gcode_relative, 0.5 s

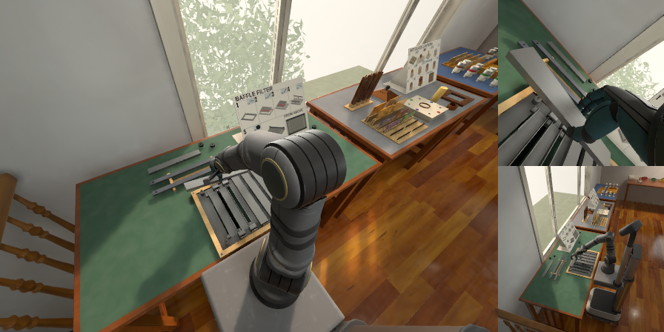R 452 0 127, 0 0 -100, 100 0 0, 30, tips 12 18 104, 19 60 105, 3 61 105. Base. Camera 6 120 708, 56 -33 -76, -51 -86 0

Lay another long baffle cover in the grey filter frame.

G91 G1 X-0.4 Y0.3 Z-38.3 A0.0 B0.0 C0.0 S14.8
